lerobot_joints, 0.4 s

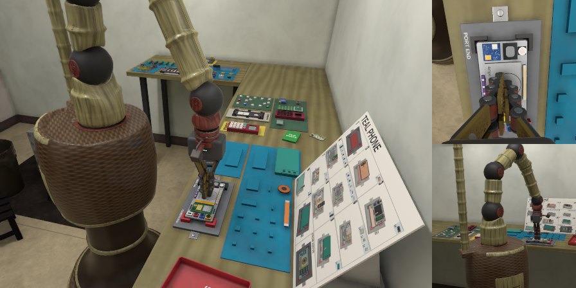R joints 64 6 43 102 0 28 -112, 231 -414 38, 1 -1 -100, 74 -68 2, 0. Torso joints 210. Camera -65 -991 577, 42 75 -51, 88 -48 2
{"j1.pos": 64.3, "j2.pos": 6.5, "j3.pos": 42.5, "j4.pos": 102.0, "j5.pos": 0.5, "j6.pos": 28.3, "j7.pos": -112.3, "grip.pos": 0, "t1.pos": 210.0}

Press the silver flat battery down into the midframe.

{"j1.pos": 64.2, "j2.pos": 6.3, "j3.pos": 42.3, "j4.pos": 102.2, "j5.pos": 0.2, "j6.pos": 29.1, "j7.pos": -111.9, "grip.pos": 0, "t1.pos": 208.9}
